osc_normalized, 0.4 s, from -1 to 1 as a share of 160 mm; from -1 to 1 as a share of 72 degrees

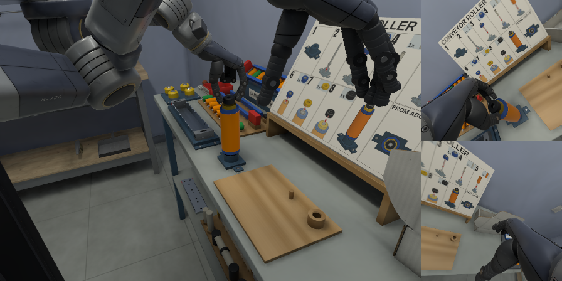R 491 -56 307, 0 0 -100, 100 0 0, 96, tips 15 -12 123, 21 106 124, 4 106 125, -13 107 122, -28 104 102. L 401 273 195, 0 -1 -100, -94 -34 0, 30, tips 15 -24 125, 24 -70 126, 6 -70 125, -10 -40 66, -22 -39 60. Base. Camera 379 -351 412, -4 88 -48, 100 1 -7

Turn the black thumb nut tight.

[0.004, -0.006, -0.002, 0.000, 0.000, 0.000, -1.00, 0.000, 0.000, 0.000, 0.000, 0.000, 0.000, 0.000, 0.000, 0.000, 0.000, 0.000, 0.000, 0.000, 0.000, 0.000, 0.008, -0.009, -0.006, 0.001, -0.001, 0.221, 0.80, -0.005, -0.042, 0.000, 0.000, 0.044, 0.000, 0.006, 0.031, 0.000, 0.000, 0.000, 0.000, 0.000, 0.000, 0.000, 0.000, 0.000, 0.000]
